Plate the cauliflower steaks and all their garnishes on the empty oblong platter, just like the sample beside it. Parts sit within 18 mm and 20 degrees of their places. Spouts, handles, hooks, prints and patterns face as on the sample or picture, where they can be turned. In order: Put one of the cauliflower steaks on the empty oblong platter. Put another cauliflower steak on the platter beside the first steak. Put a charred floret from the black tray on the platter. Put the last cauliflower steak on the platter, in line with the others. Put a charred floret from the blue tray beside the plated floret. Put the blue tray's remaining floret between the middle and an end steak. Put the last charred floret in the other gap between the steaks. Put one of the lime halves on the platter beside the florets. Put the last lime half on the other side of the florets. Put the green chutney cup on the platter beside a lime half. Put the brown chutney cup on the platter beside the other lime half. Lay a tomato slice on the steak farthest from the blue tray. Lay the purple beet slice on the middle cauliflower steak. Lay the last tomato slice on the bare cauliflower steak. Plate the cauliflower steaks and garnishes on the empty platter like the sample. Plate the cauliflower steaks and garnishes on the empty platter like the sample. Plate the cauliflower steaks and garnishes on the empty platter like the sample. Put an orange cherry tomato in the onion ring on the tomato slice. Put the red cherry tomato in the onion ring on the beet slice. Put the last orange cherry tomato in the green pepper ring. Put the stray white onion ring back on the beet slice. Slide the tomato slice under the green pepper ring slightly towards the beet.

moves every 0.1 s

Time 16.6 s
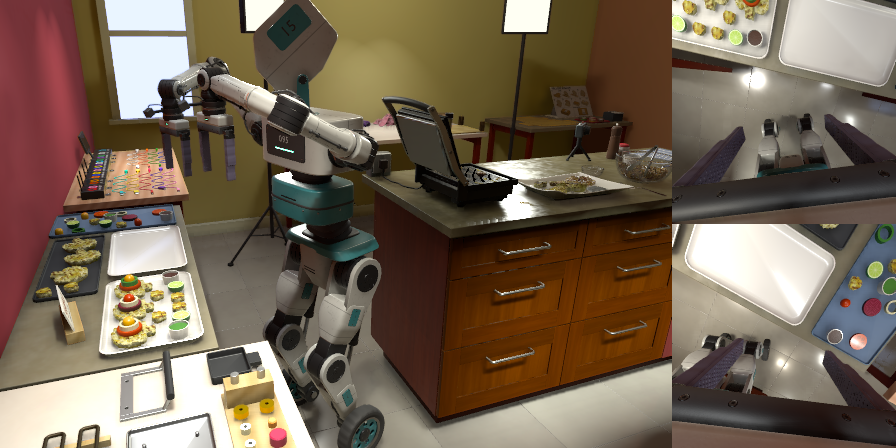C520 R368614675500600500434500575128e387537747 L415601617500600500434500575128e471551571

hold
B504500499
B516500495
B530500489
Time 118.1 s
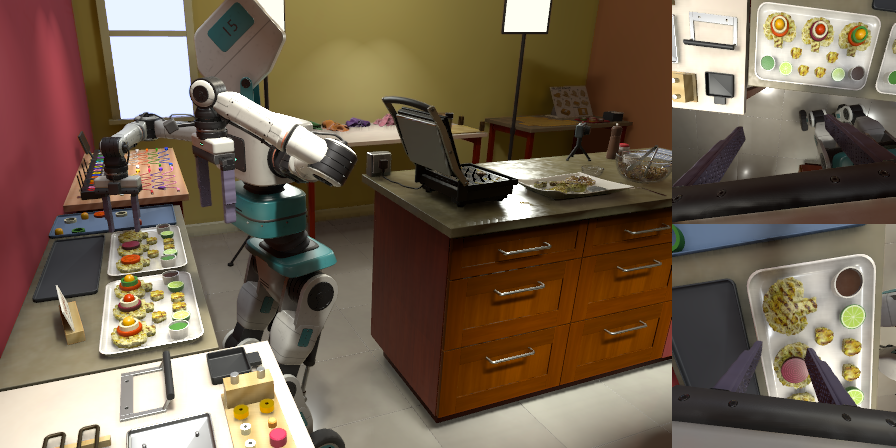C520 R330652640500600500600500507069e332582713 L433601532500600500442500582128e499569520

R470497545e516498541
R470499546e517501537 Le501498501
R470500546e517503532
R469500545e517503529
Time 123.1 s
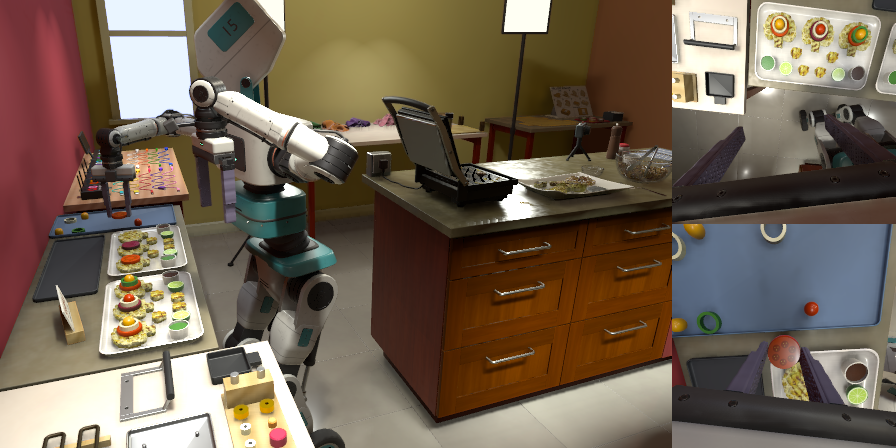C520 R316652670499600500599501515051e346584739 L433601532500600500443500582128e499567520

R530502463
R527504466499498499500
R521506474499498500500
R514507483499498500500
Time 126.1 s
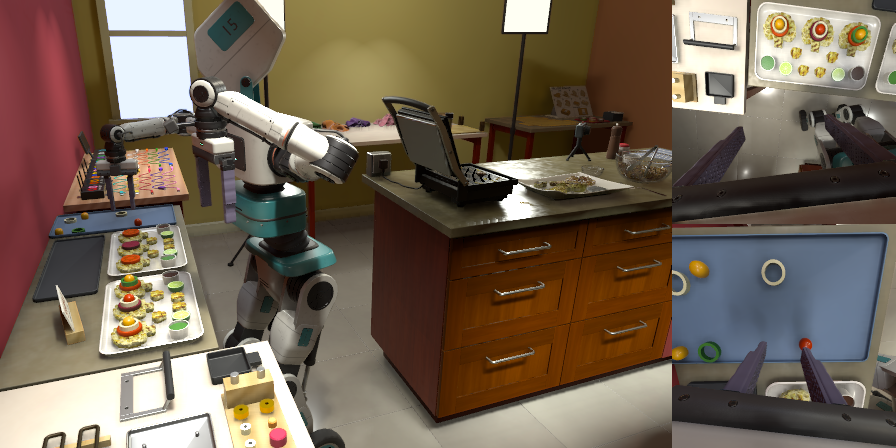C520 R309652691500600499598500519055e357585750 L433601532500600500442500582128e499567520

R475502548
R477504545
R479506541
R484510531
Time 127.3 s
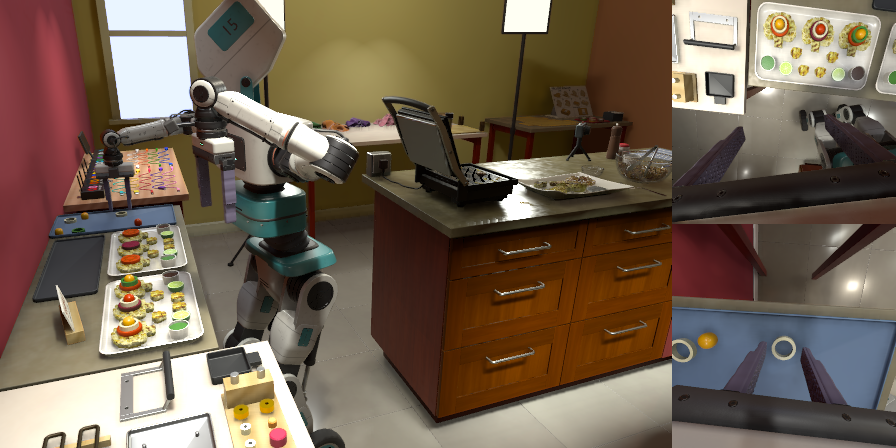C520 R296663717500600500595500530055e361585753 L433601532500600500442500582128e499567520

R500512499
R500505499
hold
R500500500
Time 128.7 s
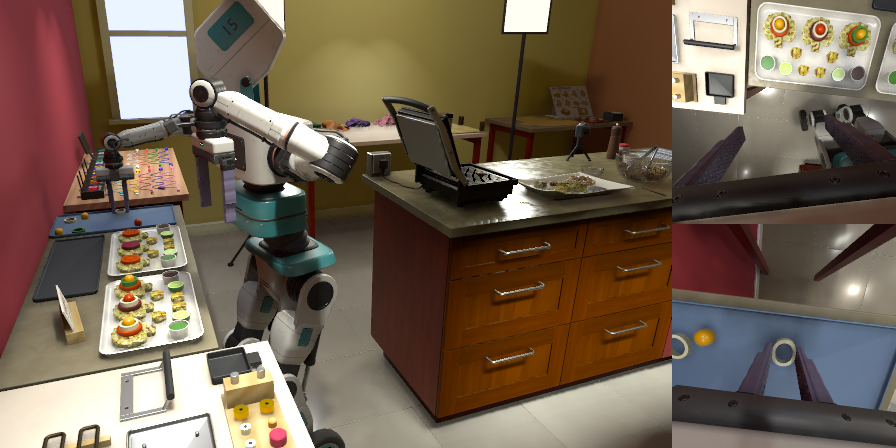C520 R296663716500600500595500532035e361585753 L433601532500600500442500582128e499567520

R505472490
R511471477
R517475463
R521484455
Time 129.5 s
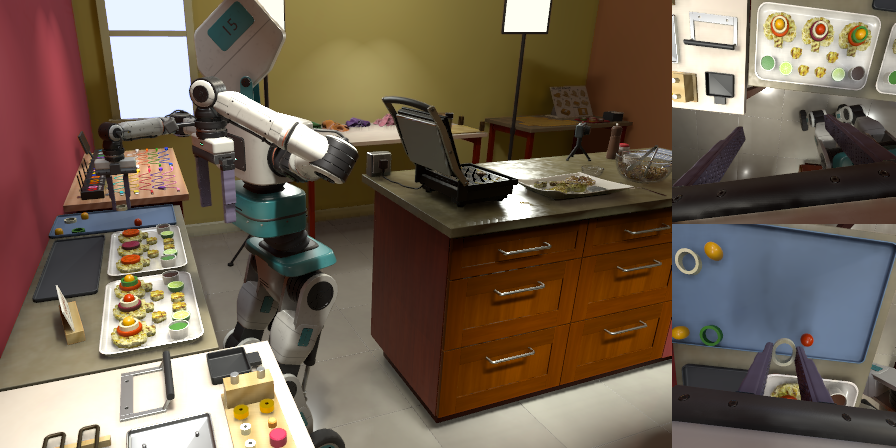C520 R312649682500600501595500532035e353585747 L433601532500600500442500582128e499567520

R523501451e478498478 Le499500500
R523500451
R522499450
R523500451
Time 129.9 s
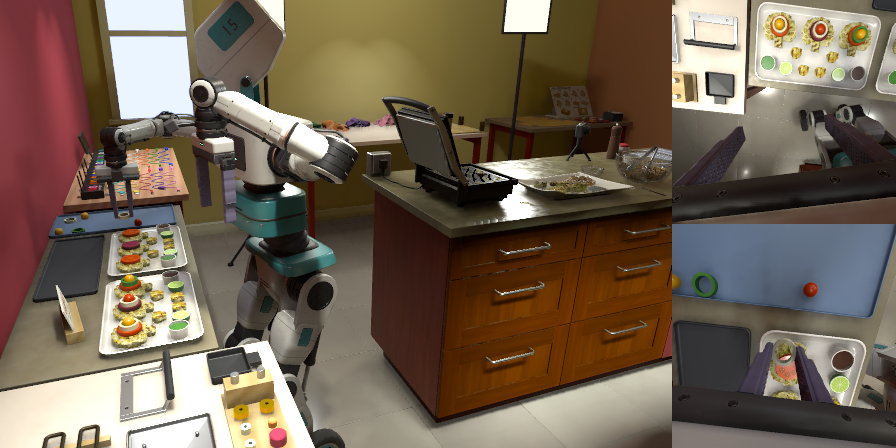C520 R322649663500600501595500532035e343585735 L433601532500600500442500582128e499567520

R523501451
R523501451e478499460
R522501451e480498457
R521501453e484499456
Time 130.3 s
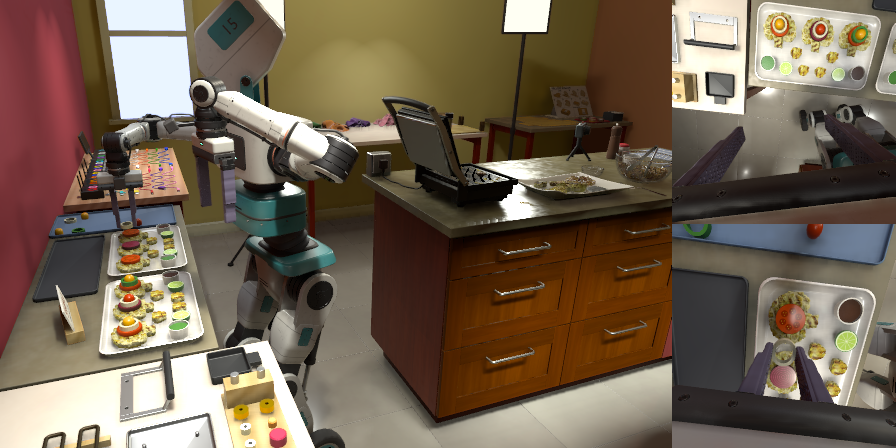C520 R333650639500600501595500532035e334584716 L433601532500600500442500582128e499567520

R520503458e487501459
R515506468e492502468
R510508478
R505505489
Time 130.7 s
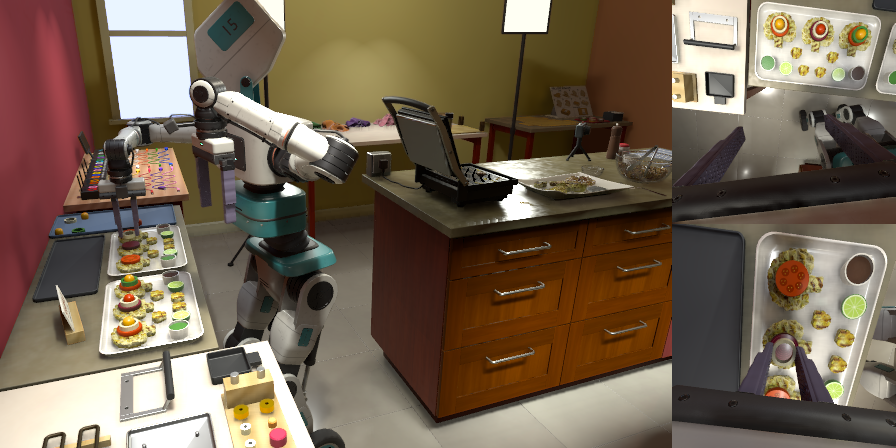C520 R340653626500600501595500532035e330585701 L433601531500600500442500582128e499567520

hold
R500500500
hold
R500501500
R500508500
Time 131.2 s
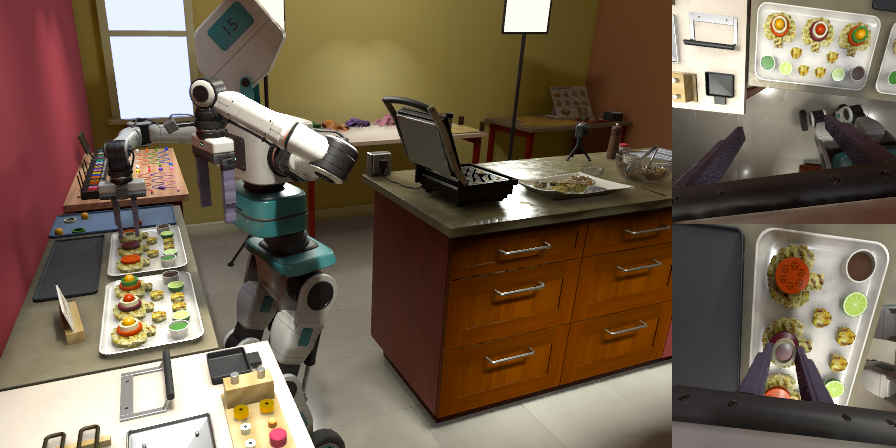C520 R340653626500600500595500532035e330586701 L433601532500600500442500582128e499567520

R500515500
R500514500
R500510500500500500514
hold
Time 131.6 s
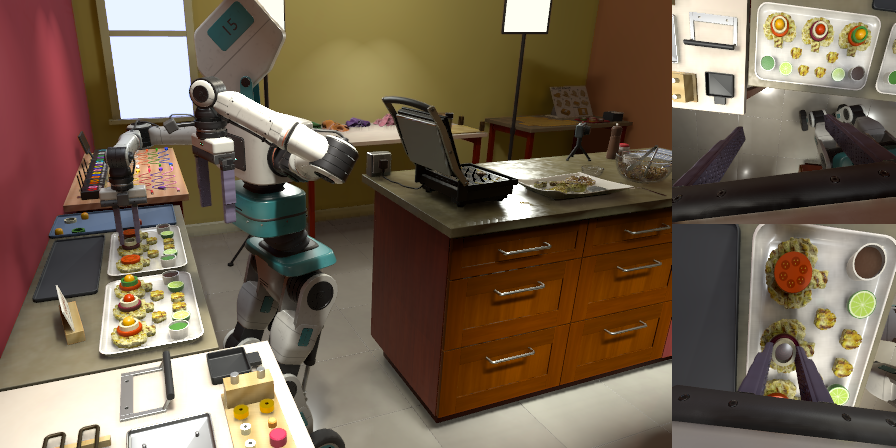C520 R340658626500600500595500532035e330588701 L433601532500600500442500582128e499567520

R500501500
hold
R500499500
R499493501
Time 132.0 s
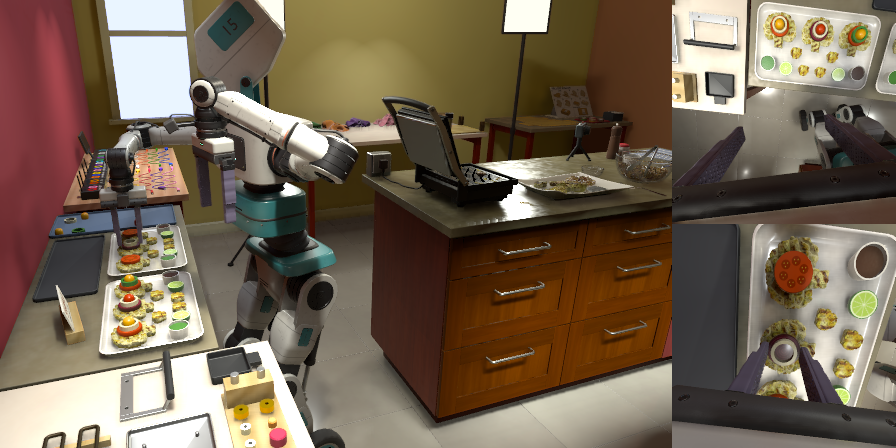C520 R340659626500600500595500532049e330588701 L433601532500600500442500582128e499567520

R495487504500500500507
R486483510
R477483517
R468487524
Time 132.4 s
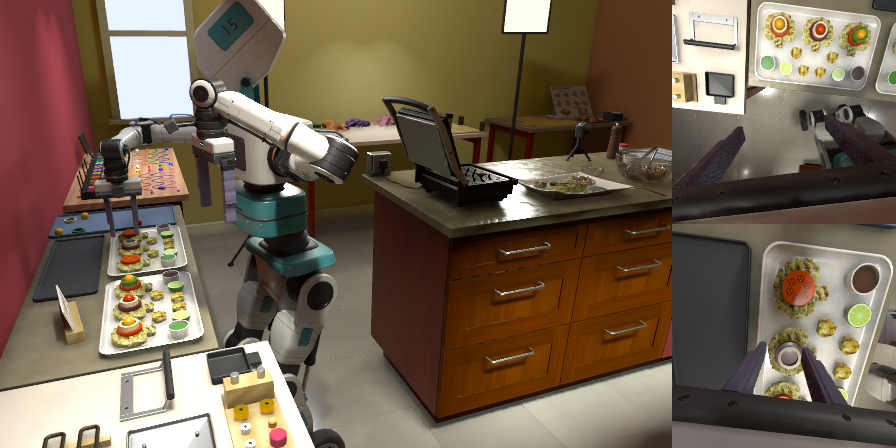C520 R334652630500600500595500532056e331585706 L433601531500600500442500582128e499567520

R462491528
R459496530
R458499530
R459500530
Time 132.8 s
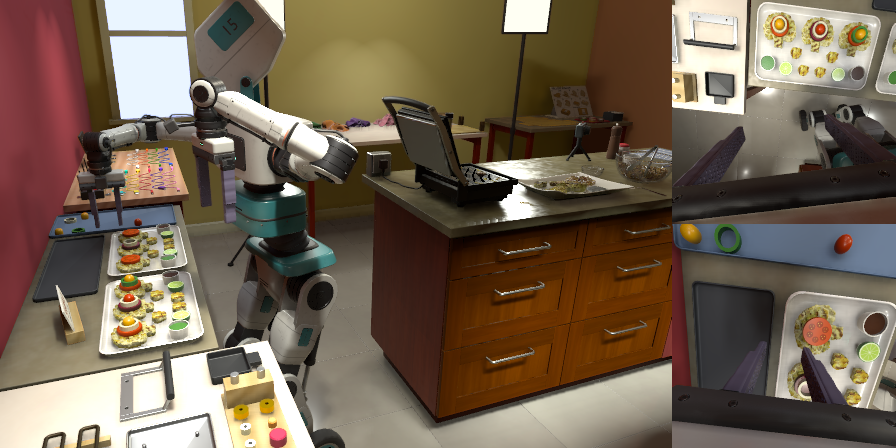C520 R318649641501600500595500532056e333585716 L433601532500600500442500582128e499567520

R459500529e505496513 Le500500500
R459500529
R459500530
R459501530
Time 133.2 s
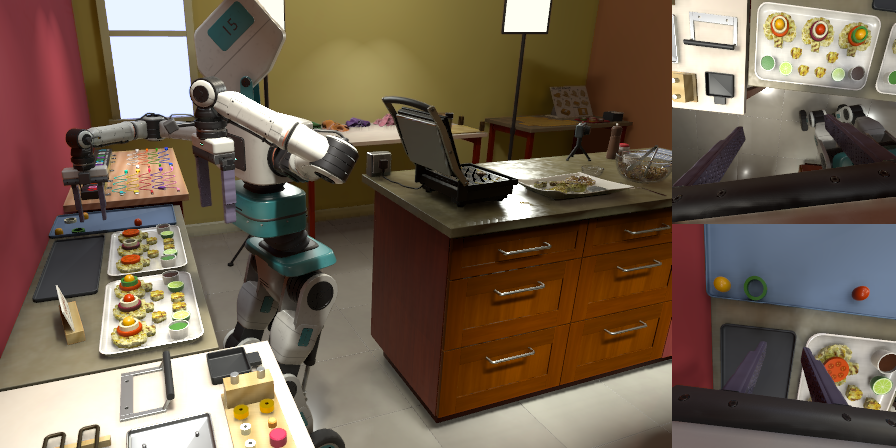C520 R300649654501600500595499532056e335584721 L433601532500600500442500582128e499567520

R459503530
R462507528
R466511524
R476514517
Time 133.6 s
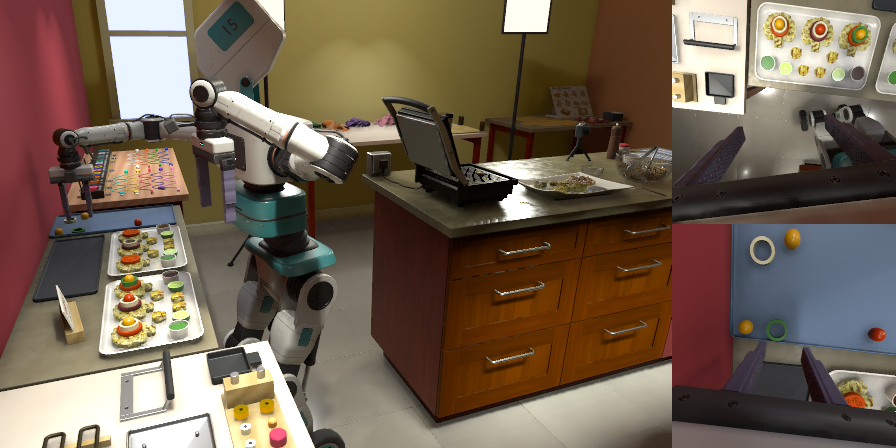C520 R281652668501600500595499532056e335586720 L433601532500600500442500582128e499567520

R486516509
R494511504
hold
hold
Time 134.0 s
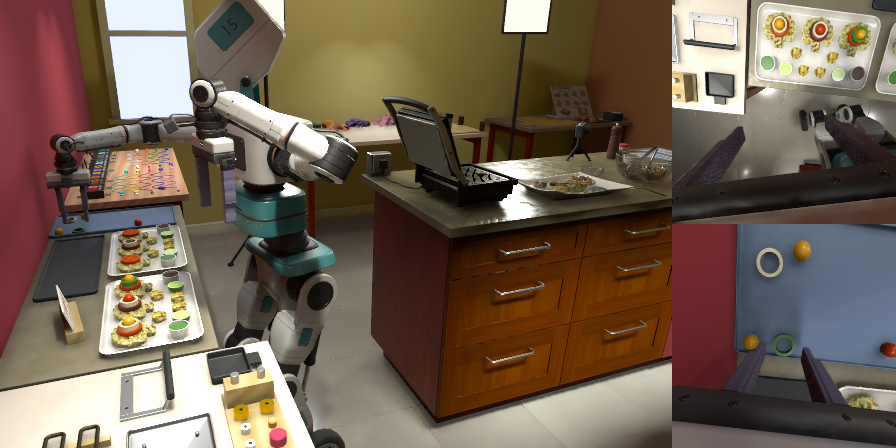C520 R277657670500600500595500532056e334587719 L433601532500600500442500582128e499567520

hold
hold
R500514500
R500527500
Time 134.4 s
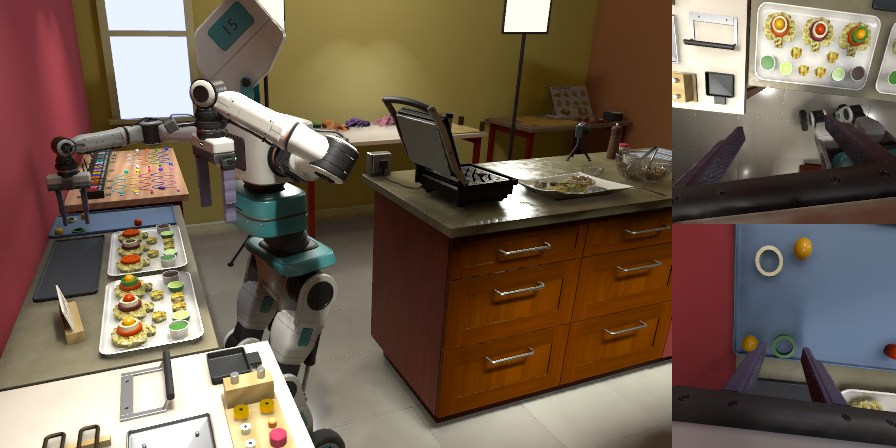C520 R277659670500600500595500532056e334588719 L433601532500600500442500582128e499567520

R500524500
R500513500
R500505500
hold
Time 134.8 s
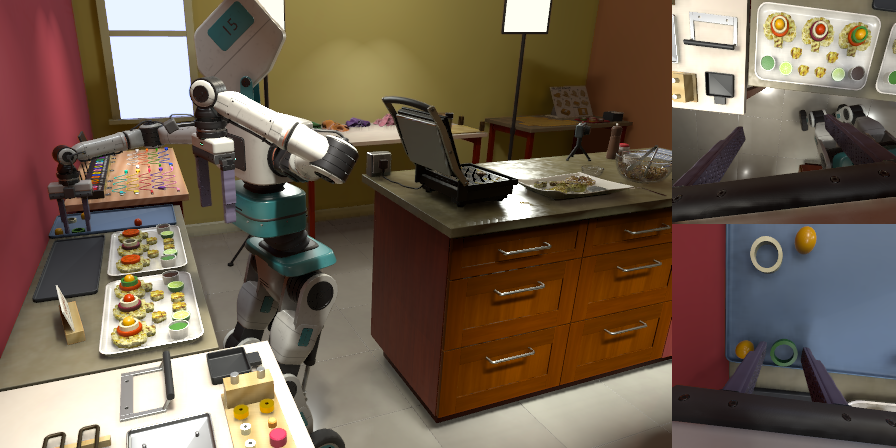C520 R277666671500600500595500532056e334590718 L433601532500600500442500582128e499567520

hold
R500500499500500500480
hold
R500500500
hold
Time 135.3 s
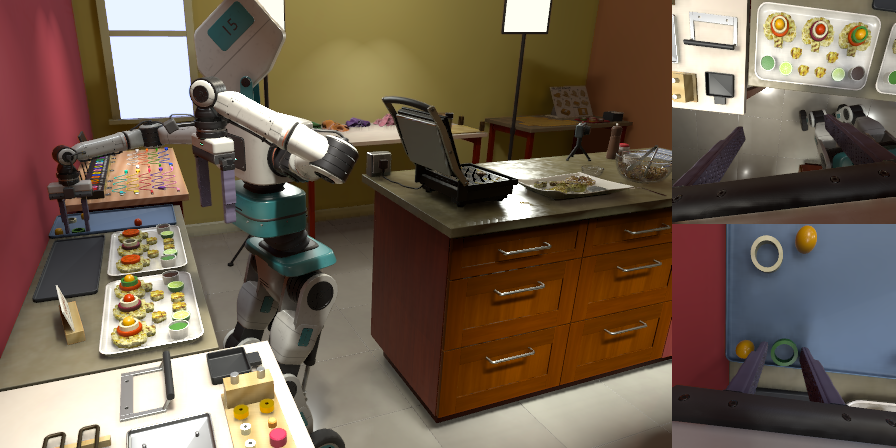C520 R277666670500600500595500532041e334590718 L433601532500600500442500582128e499567520

hold
hold
R500499500
R500495500
R500490500
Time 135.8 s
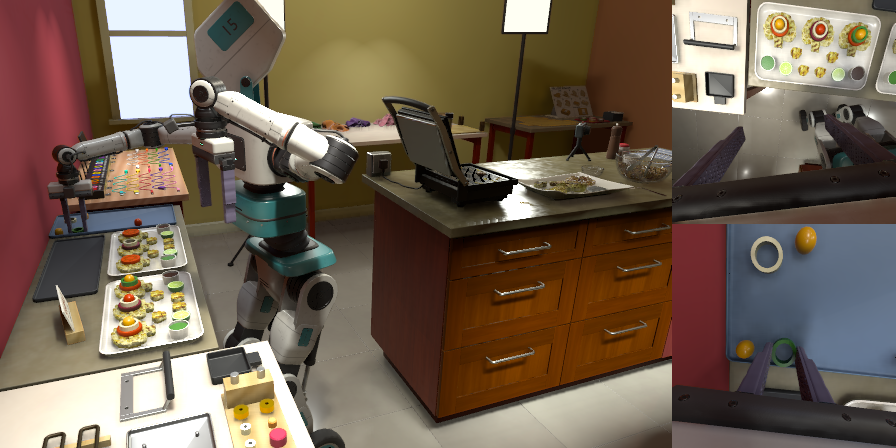C520 R277666670500600500595500532036e334590718 L433601532500600500442500582128e499567520

R502481499500499500500
R506473498500497500500
R519472494500494500500
R532476489500491500500
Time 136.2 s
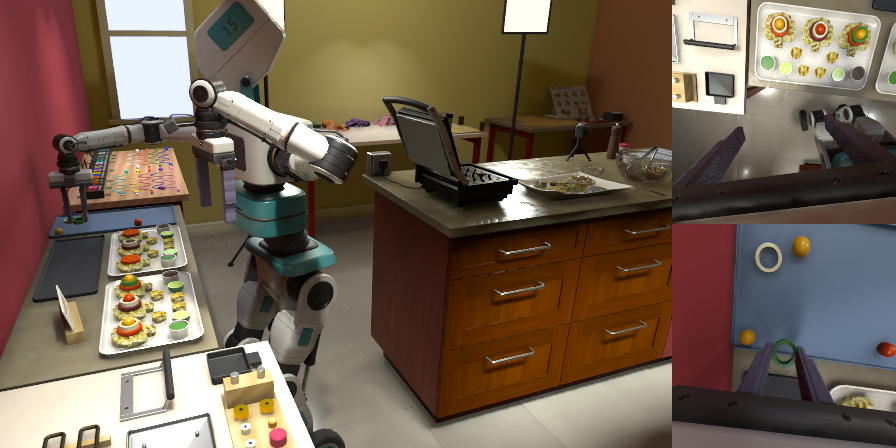C520 R281655669500600500593500537036e335587721 L433601532500600500442500582128e499567520

R540484486500489500500e507492517
R544491485500489500500
R546497485500489499500
R546500485500489499500
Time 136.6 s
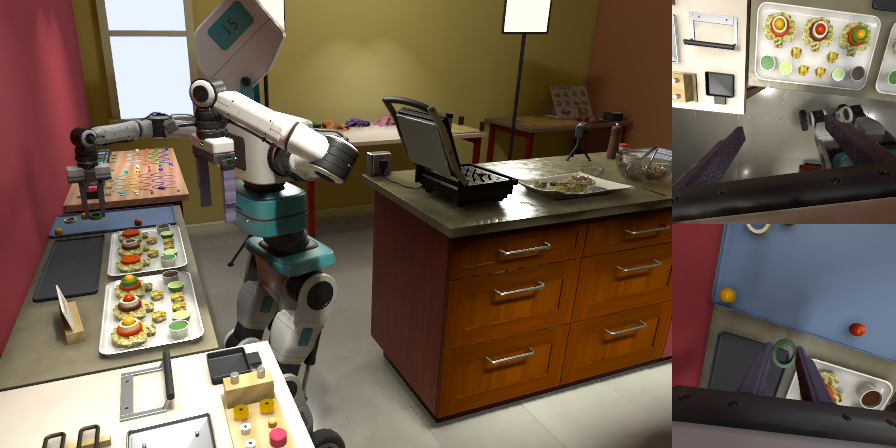C520 R300650663499600500586501552036e339585728 L433601532500600500442500582128e499567520

R546501484500489499500
R545501484500489499500
R543502485500489499500
R540503487500489499500
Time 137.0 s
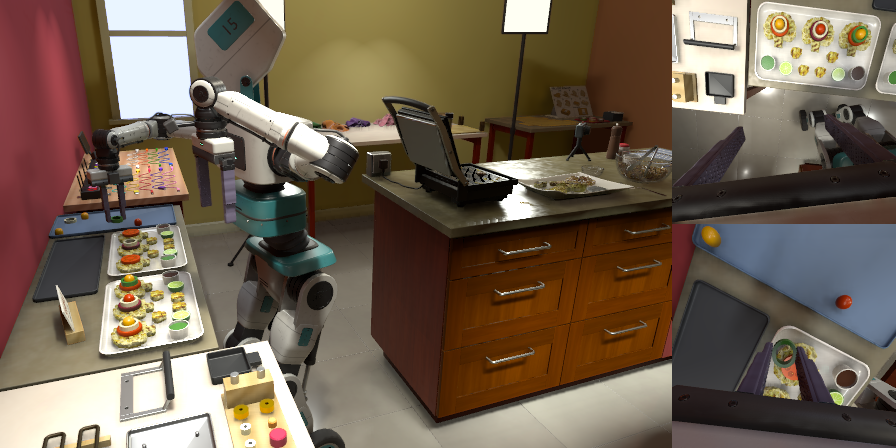C520 R319651657499600500576501565036e339585729 L433601532500600500442500582128e499567520

R531505489500489499500
R521506492500490499500
R511504496500494499500
R504501499500498499500
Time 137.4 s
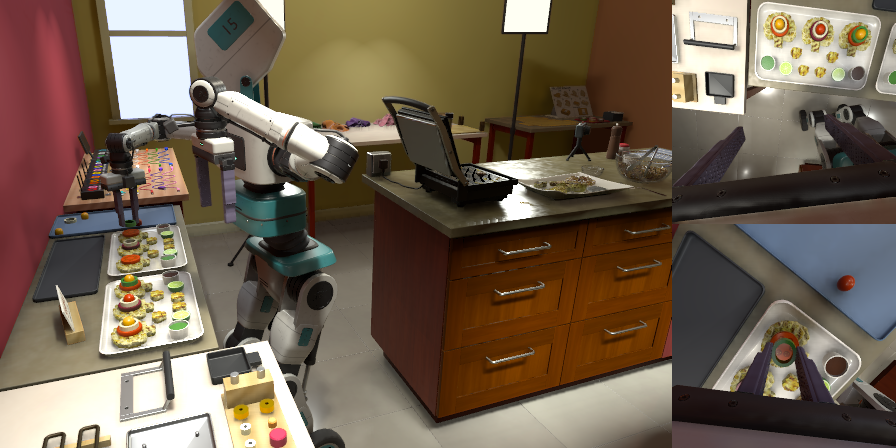C520 R329653653499600500566500575036e339586728 L433601532500600500442500582128e499567520

hold
hold
R499508500
R499516500
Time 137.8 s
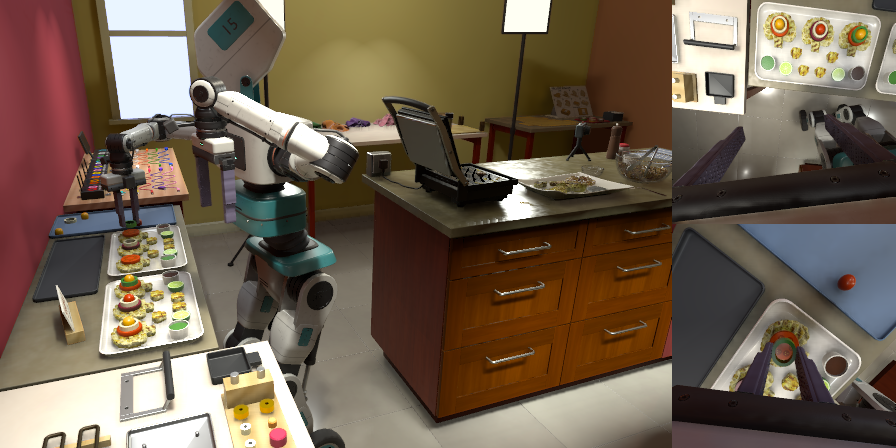C520 R330653653500600500566500575036e339586728 L433601532500600500443500582128e499567520

R499515500
R500509500500500500514
R500505500
hold
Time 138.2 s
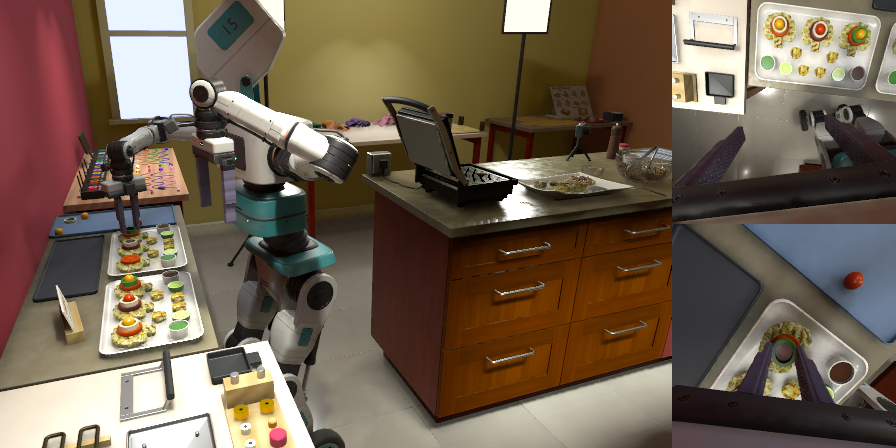C520 R329659653500600500566500575036e339588728 L433601532500600500442500582128e499567520

hold
hold
hold
R500498500
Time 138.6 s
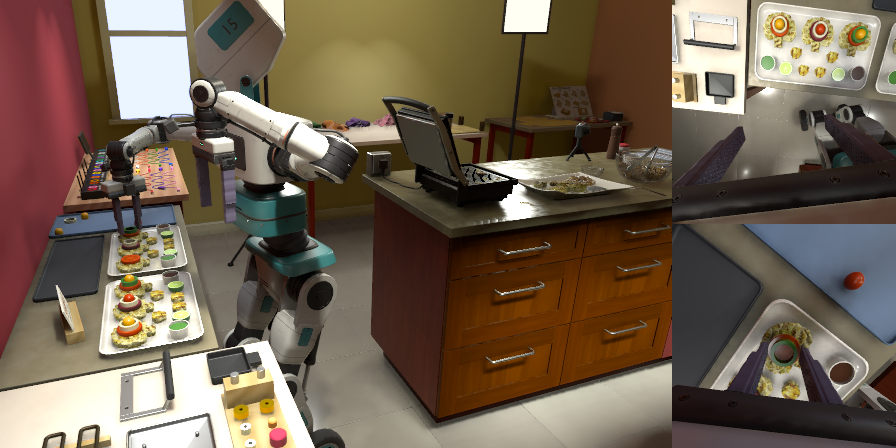C520 R329659653500600500566500575050e339588728 L433601532500600500442500582128e499567520

R499493501500499500500e500495501
R496487503500497500505e501492503
R487483508500493501500
R477482514501489501500
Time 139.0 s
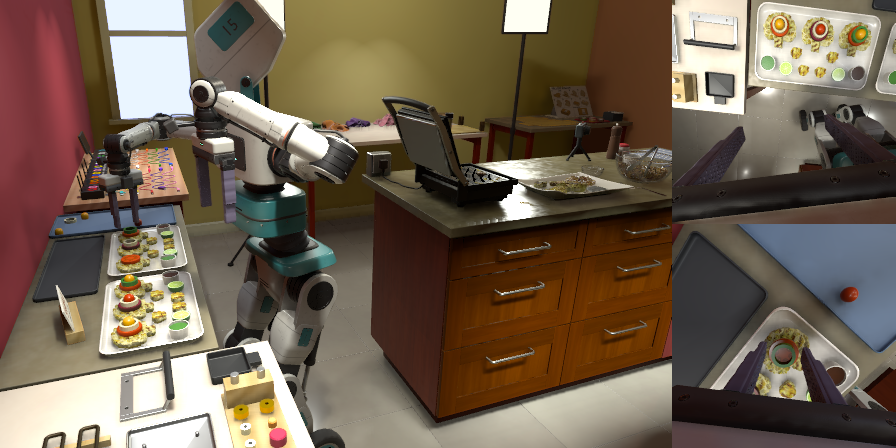C520 R325653656499600500560500580055e339585729 L433601532500600500442500582128e499567520

R467486521501487501500
R461491525501487501500
R459496526501487501500
R458499526501487502500
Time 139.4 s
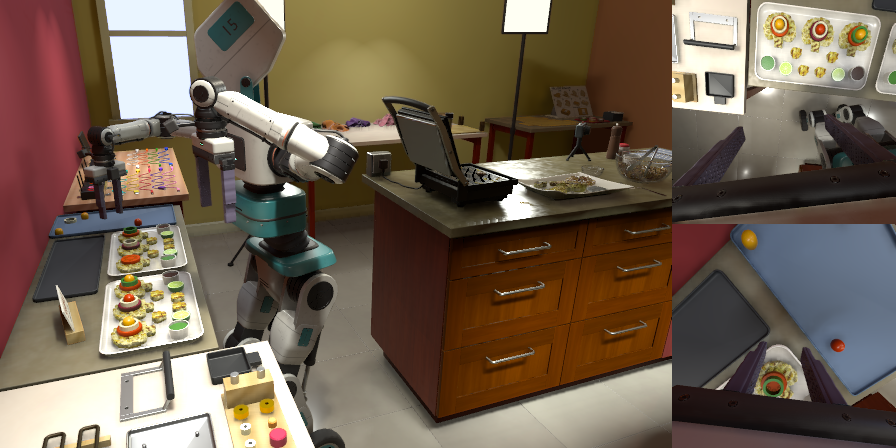C520 R308649666498600501542500591055e342585733 L433601532500600500442500582128e499567520

R458500526501487502500
R458500527501487502500
R458500527501487502500
R458500526500487502500
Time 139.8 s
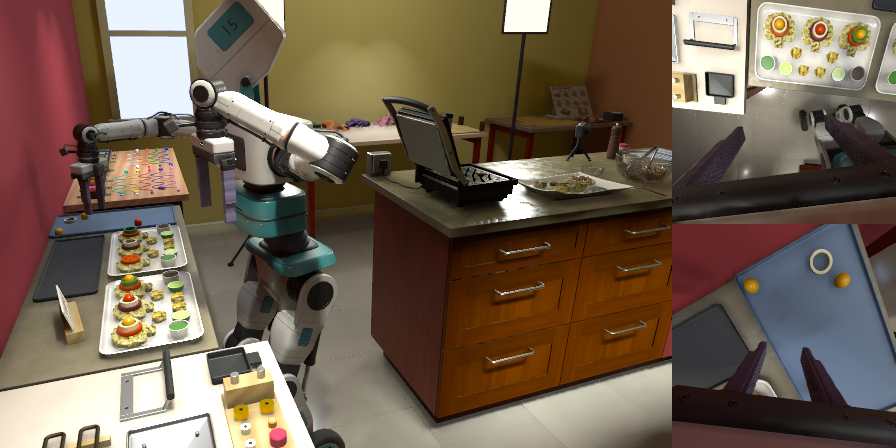C520 R292649677496600501526500596055e342585734 L433601532500600500442500582128e499567520

R458500526500487502500
R458500526501487503500e494497492
R458501526501487503500e493497489
R458503526501487503500e491500486
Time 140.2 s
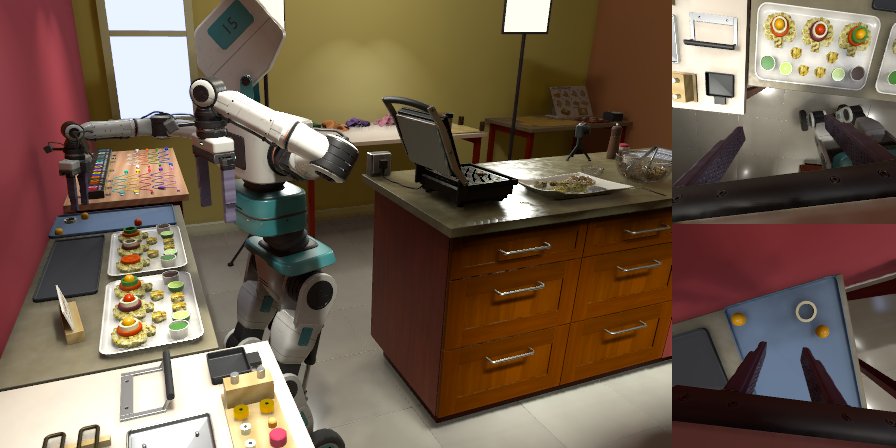C520 R271649690493600500504500600055e340584730 L433601532500600500442500582128e500567520

R461508524500487502500e490503483
R465510520500487502500e489502480
R474513514501487503500
R485515508501488503500
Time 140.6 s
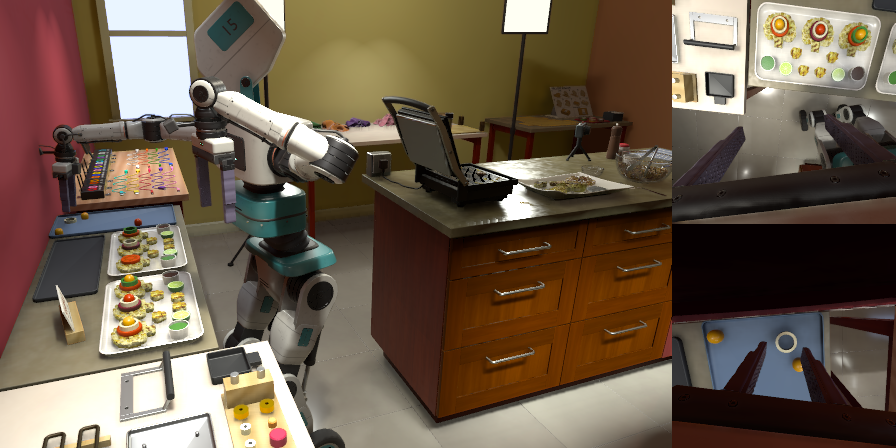C520 R258654697491600498487500599055e336586721 L433601532500600500442500582128e499567520

R493510503500492502500
hold
R500500499
hold
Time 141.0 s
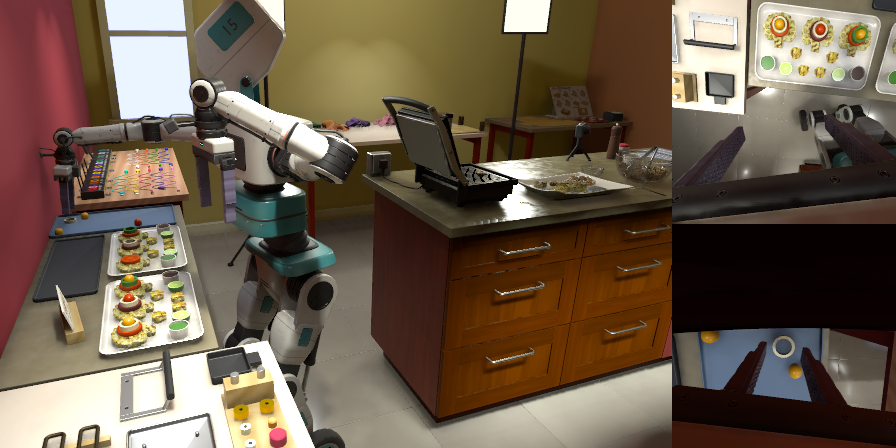C520 R256656698490599498480500598055e335587721 L433601532500600500442500582128e499567520

R500503500
R500515500500503500500
R500526500500505500500
R500523500500504500500
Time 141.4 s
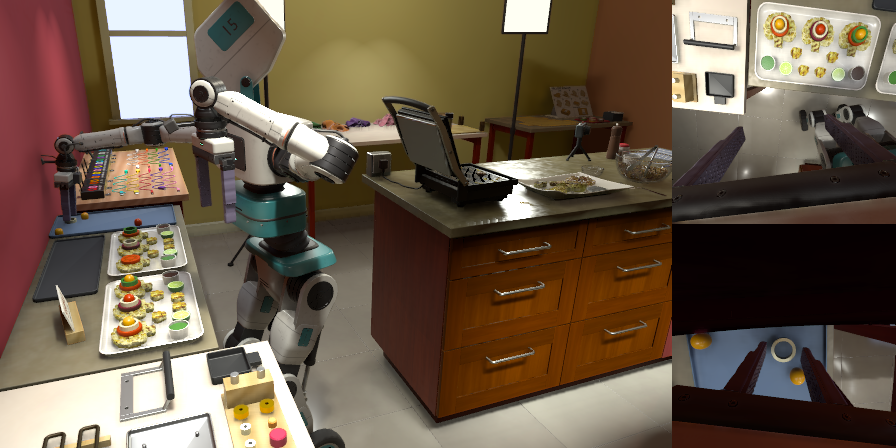C520 R256664698490599498485500599055e335589720 L433601532500600500442500582128e499567520

R500513499
R500505499
hold
hold
R500500500500500500480
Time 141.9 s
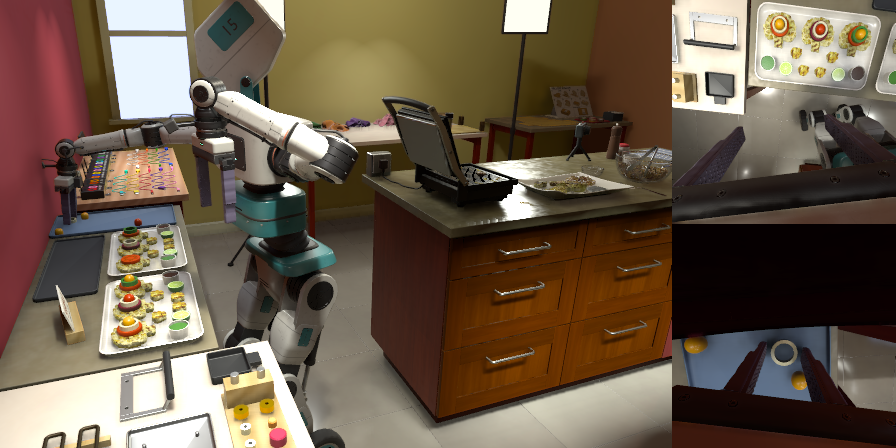C520 R256666698490599498485500599055e335590720 L433601532500600500442500582128e499567520

hold
hold
hold
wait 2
R500499501
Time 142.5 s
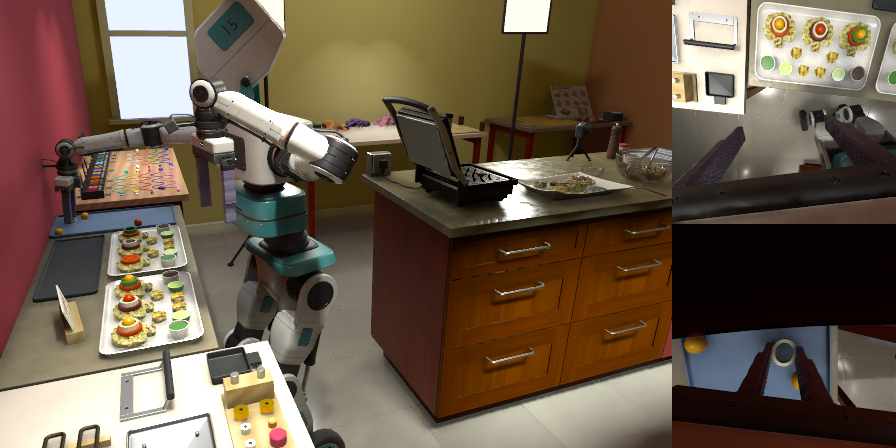C520 R256666698490599498485500599035e335590720 L433601532500600500442500582128e499567520

R500494500
R500488500
R502478498
R505470494
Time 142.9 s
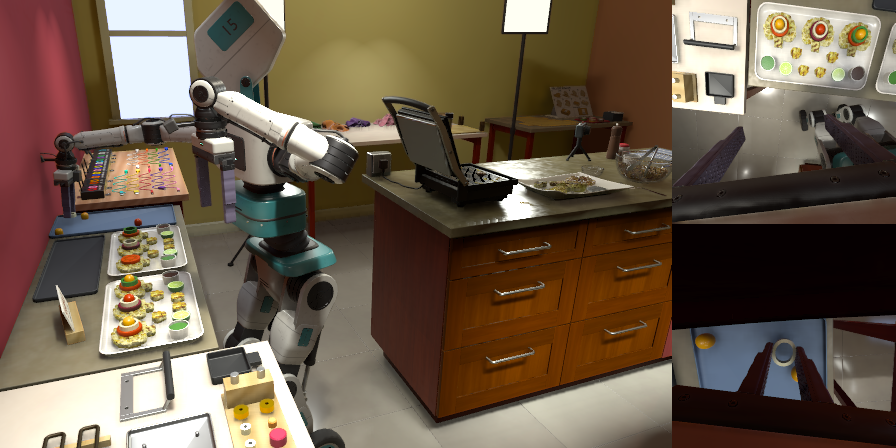C520 R257659697489599498485500599035e335588721 L433601532500600500442500582128e499567520

R515468483
R526472472
R533481465
R536490461
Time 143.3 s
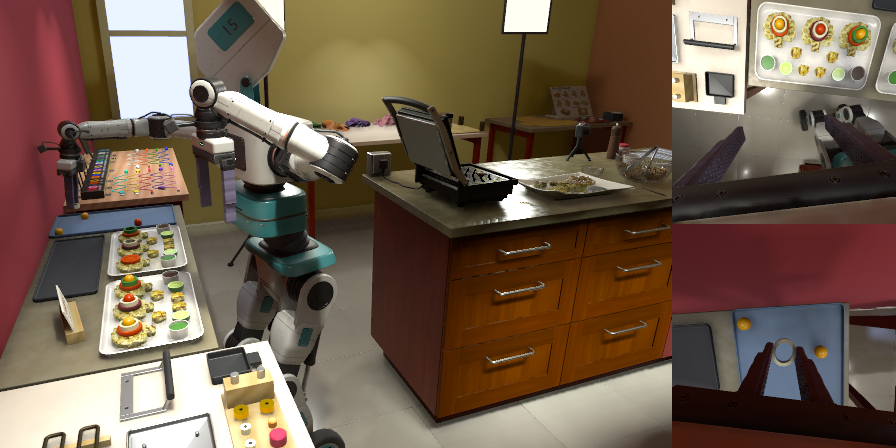C520 R269648685489599499485500599035e338584727 L433601532500600500442500582128e499567520

R537497459
R537500459
R538501459
R538501459e496498492
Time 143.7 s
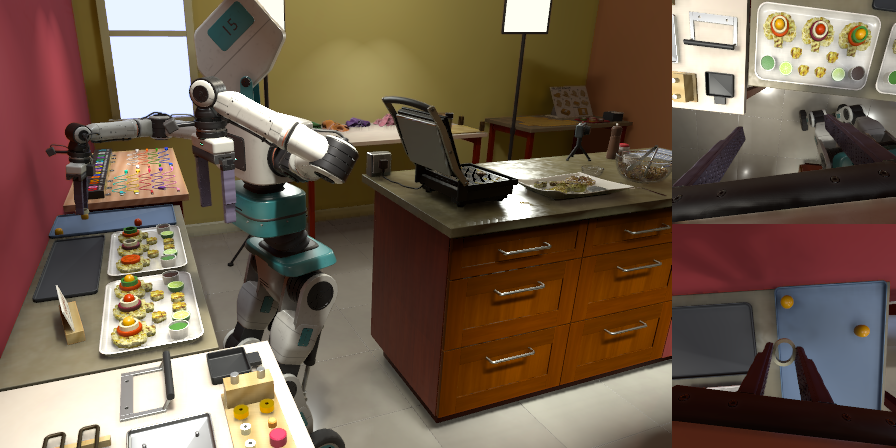C520 R286648667489599499486500599035e339585728 L433601532500600500442500582128e499567520

R538501458e495497489
R537501458e492497484
R537500459
R537499459
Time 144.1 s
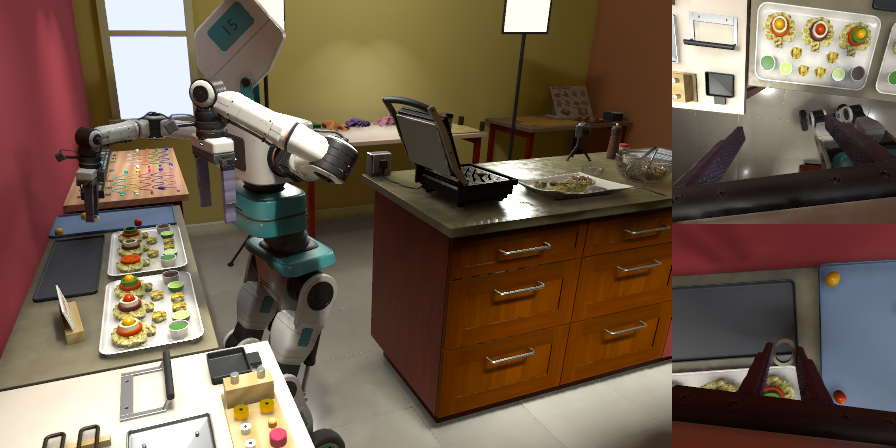C520 R302648649489599499486500599035e336583722 L433601532500600500442500582128e499567520

R537500460
R537501460
R537501459
R537500459
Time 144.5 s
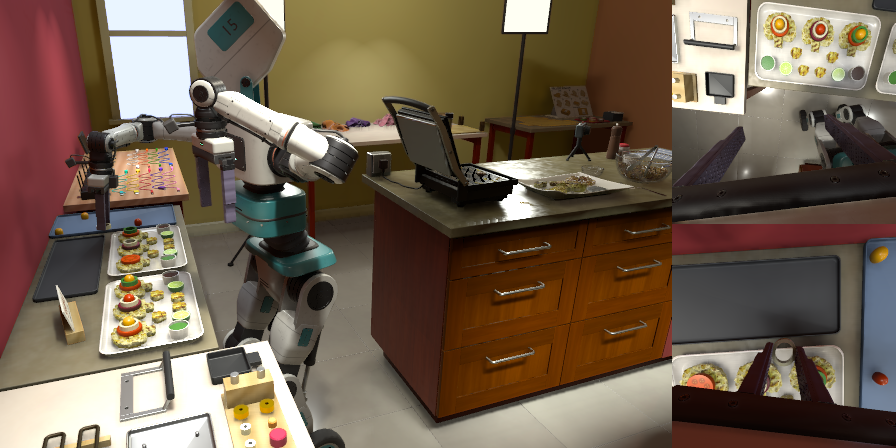C520 R317648633489599499486500599035e331584709 L433601532500600500442500582128e499567520

R537500460
R537500460e495496458
R536500459 Le500500500
R536501459
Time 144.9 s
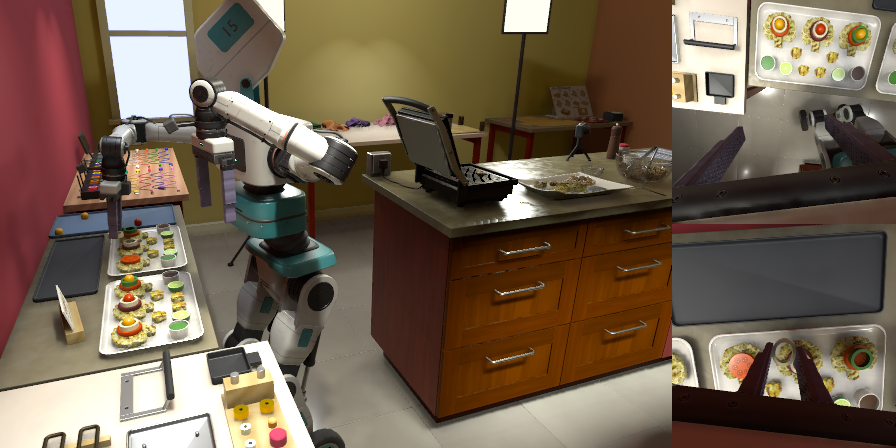C520 R336647613489599499486500599035e329582691 L433601531500600500442500582128e499568520

R535504462
R532507466
R524509474
R515511483
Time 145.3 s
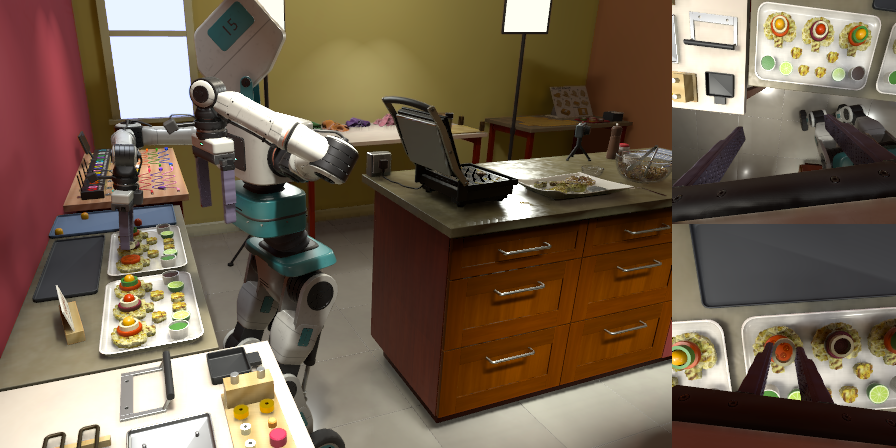C520 R348650601489599499486500599035e331583673 L433601531500600500442500582128e499567520

R507507492
hold
R500500500
hold
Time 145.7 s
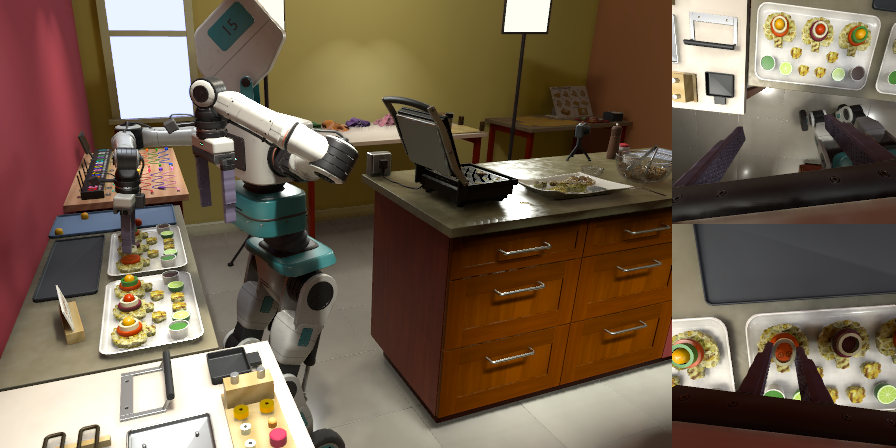C520 R350652599490599498485500599035e332584671 L433601532500600500443500582128e499567520

R500501500
R500508500
R500515501
R499514501
